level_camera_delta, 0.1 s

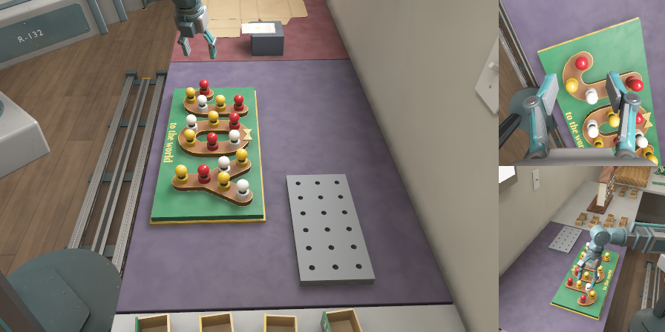R -132 524 1000, 8 95 29, 97 -1 -23, 60. Base. Camera 1457, 0 69 73, 100 0 0

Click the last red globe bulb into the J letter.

R500493499496500502536 B500500500
